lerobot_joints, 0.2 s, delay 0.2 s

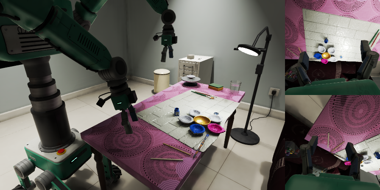R joints 102 3 47 88 90 42 -109, 541 -27 145, 24 8 -97, -26 96 2, 71. L joints 138 11 -11 97 -1 -40 -14, 520 422 304, 0 0 -100, 0 100 0, 116. Torso joints 189. Camera 820 -470 480, -43 82 -38, 89 45 -3
{"right_j1.pos": 102.1, "right_j2.pos": 3.1, "right_j3.pos": 46.6, "right_j4.pos": 87.8, "right_j5.pos": 89.8, "right_j6.pos": 41.7, "right_j7.pos": -109.2, "right_grip.pos": 61, "left_j1.pos": 138.0, "left_j2.pos": 10.5, "left_j3.pos": -10.7, "left_j4.pos": 96.6, "left_j5.pos": -0.7, "left_j6.pos": -40.2, "left_j7.pos": -14.4, "left_grip.pos": 100, "t1.pos": 189.0}

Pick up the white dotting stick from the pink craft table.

{"right_j1.pos": 90.0, "right_j2.pos": -1.1, "right_j3.pos": 47.0, "right_j4.pos": 65.5, "right_j5.pos": 90.2, "right_j6.pos": 36.8, "right_j7.pos": -126.4, "right_grip.pos": 57, "left_j1.pos": 138.0, "left_j2.pos": 10.5, "left_j3.pos": -10.7, "left_j4.pos": 96.6, "left_j5.pos": -0.7, "left_j6.pos": -40.2, "left_j7.pos": -14.4, "left_grip.pos": 100, "t1.pos": 189.0}
